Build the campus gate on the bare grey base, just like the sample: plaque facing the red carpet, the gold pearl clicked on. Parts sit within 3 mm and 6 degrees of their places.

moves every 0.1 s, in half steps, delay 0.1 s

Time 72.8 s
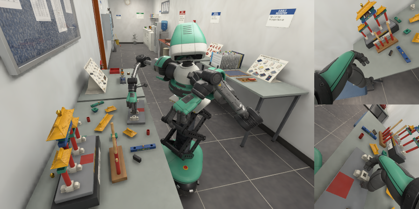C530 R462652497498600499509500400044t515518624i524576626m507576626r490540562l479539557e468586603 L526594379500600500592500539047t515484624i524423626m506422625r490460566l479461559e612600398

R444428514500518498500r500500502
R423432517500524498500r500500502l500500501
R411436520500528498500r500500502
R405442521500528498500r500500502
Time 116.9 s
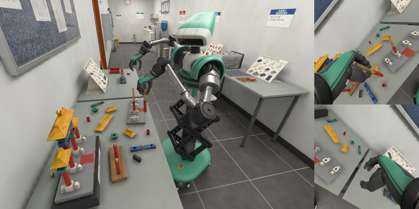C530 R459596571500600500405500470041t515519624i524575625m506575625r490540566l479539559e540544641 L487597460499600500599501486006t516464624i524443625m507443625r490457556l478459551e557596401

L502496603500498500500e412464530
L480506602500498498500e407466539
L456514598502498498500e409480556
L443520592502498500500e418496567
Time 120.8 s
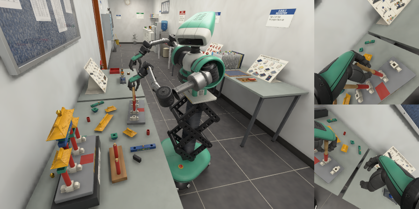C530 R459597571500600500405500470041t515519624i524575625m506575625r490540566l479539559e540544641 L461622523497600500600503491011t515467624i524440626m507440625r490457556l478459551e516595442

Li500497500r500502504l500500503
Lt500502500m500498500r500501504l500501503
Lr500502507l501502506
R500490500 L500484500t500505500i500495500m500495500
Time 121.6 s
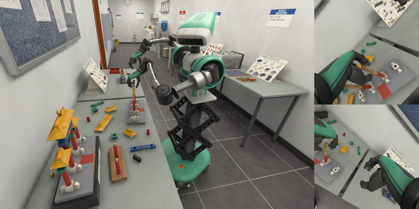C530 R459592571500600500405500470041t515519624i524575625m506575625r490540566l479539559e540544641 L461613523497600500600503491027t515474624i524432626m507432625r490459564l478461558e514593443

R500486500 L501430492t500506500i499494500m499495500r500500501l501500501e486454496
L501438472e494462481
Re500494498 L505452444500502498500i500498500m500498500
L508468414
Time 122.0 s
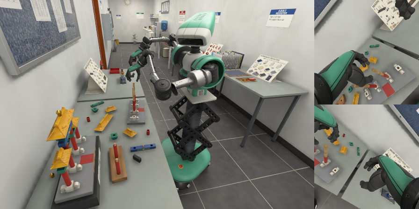C530 R458589571500600500405500470041t515519624i524575625m506575625r490540566l479539559e540544641 L461600520497600500600503491037t515479624i523427626m506427625r490460566l479461560e512585442

L510482394500502498500
L512494385500502498500
L510496380500504500500
R500498500 L510500382
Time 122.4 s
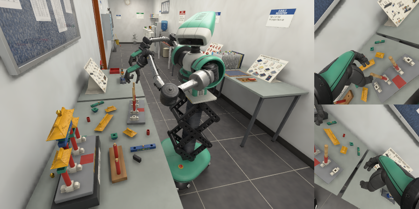C530 R458589570500600500405500470041t515519624i524575625m506575625r490540566l479539559e540543641 L462597498498600500599502490038t515479624i523427626m506427625r490460566l479461560e519585427

L512500383
L512500383500502498500
L510500380
L510500380498504498500e579488441
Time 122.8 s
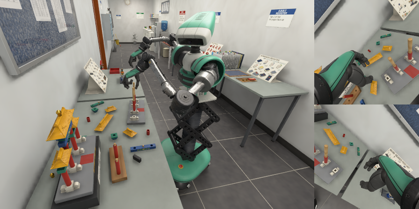C530 R458589570500600500405500470041t515519624i524575625m506575625r490540566l479539559e540543641 L464597474498600500599502488038t515479624i523427626m506427625r490460566l479461560e534587411

L510502382e581484447
L506506382500502498500e580484455
L504514384500502498500
L502520383
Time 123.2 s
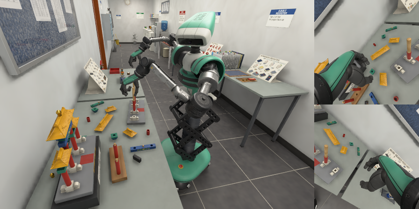C530 R458589570500600500405500470041t515519624i524575625m506575625r490540566l479539559e540543641 L465598450499600500599501486038t515479624i523427626m506427625r490460566l479461560e551584400

L499526385500502500500
L495530385500502500500
L493534386500504500500
L493538388
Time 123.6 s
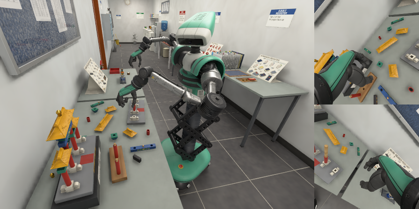C530 R458589570500600500405500470041t515519624i524575625m506575625r490540566l479539559e540543641 L464604426499600500599501484038t515479624i523427626m506427625r490460566l479461560e563582395

L493538388500502500500
L493536386498502500500
L493536386
L493536388500502500500
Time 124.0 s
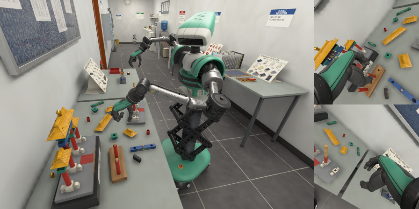C530 R458589570500600500405500470041t515519624i524575625m506575625r490540566l479539559e540543641 L463611403500600500598500482038t515479624i523427626m506427625r490460566l479461560e568582394

L493536388500502498500
L493538392
L494542397498502500500
L494546413
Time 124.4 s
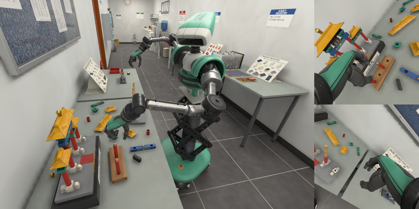C530 R458589570500600500405500470041t515519624i524575625m506575625r490540566l479539559e540543641 L461620380501600501598499481038t515479624i523427626m506427625r490460566l479461560e564584395

L496548433498502500500
L497546457498502500500
L499540478
L499530492e498502502
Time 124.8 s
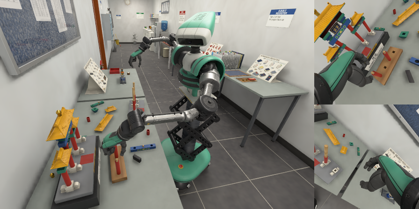C530 R458589570500600500405500470041t515519624i524575625m506575625r490540566l479539559e540543641 L460629368501600501598499479038t515479624i523427626m506427625r490460566l479461560e557586398

hold
hold
hold
hold
hold
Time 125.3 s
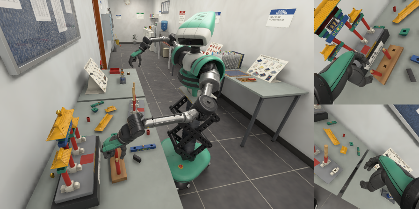C530 R458589570500600500405500470041t515519624i524575625m506575625r490540566l479539559e540543641 L460632367501600500598499479038t515479624i523427626m506427625r490460566l479461560e556587398

hold
L500498500
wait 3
L500514502
L500530502
L500548500
L500554500
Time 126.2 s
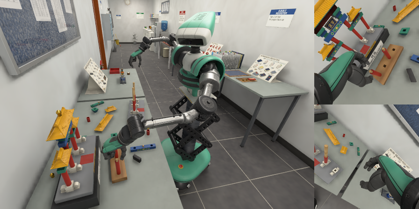C530 R458589570500600500405500470041t515519624i524575625m506575625r490540566l479539559e540543641 L460635368501600500598499479038t515479624i523427626m506427625r490460566l479461560e556588399

L500558500
L502552500t500497500i500503500m500503500
L500538500i500502500m500502500
L500524500t500492499i500504499m500504499r500500498l500500498
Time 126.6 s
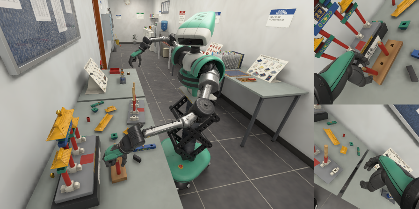C530 R458589570500600500405500470041t515519624i524575625m506575625r490540566l479539559e540543641 L460646368501600500598499479037t515479624i523427626m506427625r490460566l479461560e555591400

L500510500t500499500i500501500m500501500r500500501l500501500
Lt500497500i500503500m500502500r500501500l500500499
Lt500502500i500500501m500500501r500500501l500500501
Lt500499500i500502500m500502500
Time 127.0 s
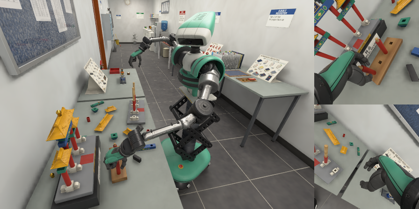C530 R458589570500600500405500470041t515519624i524575625m506575625r490540566l479539559e540543641 L460649368501600500598499479028t515474624i523431625m506431625r490460566l479461559e554593401

L500500500t500497501i500506500m500505500
Lm500505500
Lt500496500i500506500m500505500
Lt500495500i500506500m500505500
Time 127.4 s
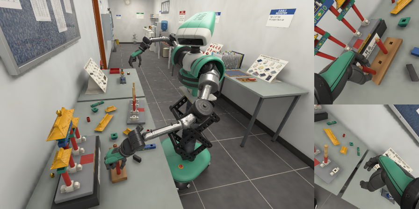C530 R458589570500600500405500470041t515519624i524575625m506575625r490540566l479539559e540543641 L460649368501600500598499479021t515472625i524437626m506435625r490460566l479461560e554593401

Lt500495500i500506500m500505500
Lt500495500i500505500m500505500
Lt500498499i500502499m500501499
Lt501493498i499504499m500502499r500500499l500500499
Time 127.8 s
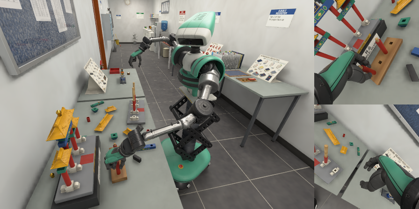C530 R458589570500600500405500470041t515519624i524575625m506575625r490540566l479539559e540543641 L460649368501600500598499479013t515469625i524441626m506441626r490460566l479461560e554593401

Lt501488496i499505498m500503498r500500497l501500497
Lt501487496i499507497m500504498
Lr500500497l501499497
Li498508498m500505498r500500497
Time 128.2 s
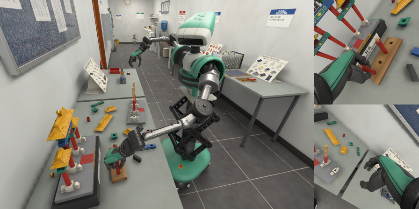C530 R458589570500600500405500470041t515519624i524575625m506575625r490540566l479539559e540543641 L460649368501600500598499479011t515467624i524441626m506440625r490460563l479461557e554593401

Li498508498l500500498
Lr500500497l500500498
L500494500
L500474500t502488497r500499497l500499498
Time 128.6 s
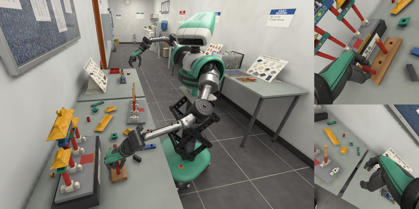C530 R458589570500600500405500470041t515519624i524575625m506575625r490540566l479539559e540543641 L460649368501600500598499479011t515467624i524441626m506441625r490460560l479460554e554593401

L502450504
L504440519
L508444537500498502500r500499498l500499498
L512454566
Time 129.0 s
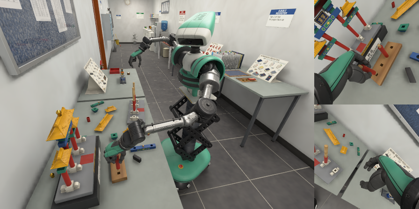C530 R458589570500600500405500470041t515519624i524575625m506575625r490540566l479539559e540543641 L460640370501600500598499479011t515467624i524441626m506441625r490459558l478459552e557590399

L518464589500498500500
L520476605502496500500r499498499e561474481
L521484609
L521486611502496500500
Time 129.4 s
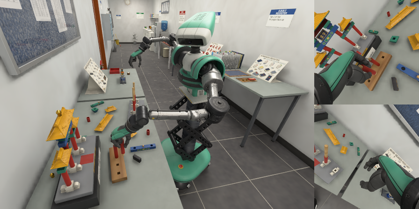C530 R458589570500600500405500470041t515519624i524575625m506575625r490540566l479539559e540543641 L464633388500600499598500482011t515467624i524441626m506441625r490457556l478458551e569587395

L521486611
L519486611502496500500
L517488609
L511488610502498500500
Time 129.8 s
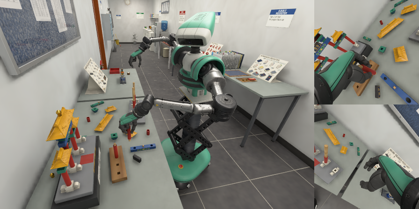C530 R458589570500600500405500470041t515519624i524575625m506575625r490540566l479539559e540543641 L468630411499600500599501484011t515467624i524441626m506441625r489457556l478458551e576583393

L507490612502496500500
L501492613
L495496610502496500500
L489498611
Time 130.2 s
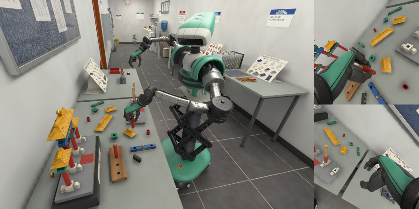C530 R458589570500600500405500470041t515519624i524575625m506575625r490540566l479539559e540543641 L470628433499600501599502487011t515467624i524441626m506441625r489457556l478458551e573586394

L487498611500498500500
L485498611500498502500
L485500611500496502500e429540540
L486506605
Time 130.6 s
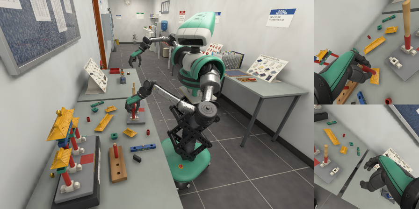C530 R458589570500600500405500470041t515519624i524575625m506575625r490540566l479539559e540543641 L467628456498600501599502489011t515467624i524441626m506441625r489457556l478458551e561595400

L489510597500496500500
L491522577
L493530558
L496536534500500502500
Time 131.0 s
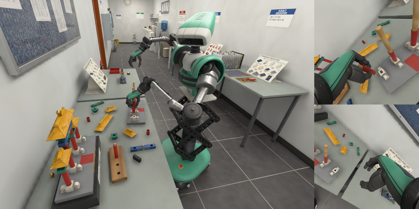C530 R458589571500600500405500470041t515519624i524575625m506575625r490540566l479539559e540543641 L465631474498600501600502491011t515467624i524441626m506441625r489457556l478458551e548603409

L498532516
L500520504
hold
Lt503488497i498509497m500504499
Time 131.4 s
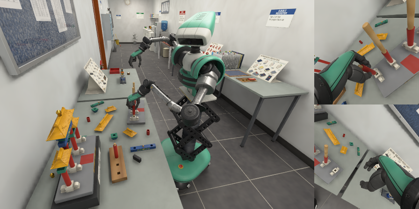C530 R458589570500600500405500470041t515519624i524575625m506575625r490540566l479539559e540543641 L465636478497600501600503491011t515467624i524441626m506441625r489457556l478458551e547606412

hold
L500500498502500500500
L500502498504500496500
L498506498507498495500
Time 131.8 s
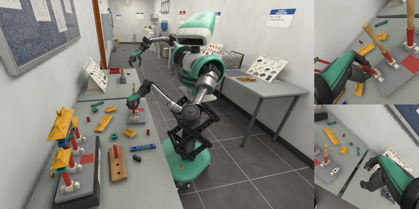C530 R458589571500600500405500470041t515519624i524575625m506575625r490540566l479539559e540543641 L465636478497600502600503491011t516467625i524441626m506441625r489457556l478458551e547606412

L498508498
L500510500
L500512500
L500500500
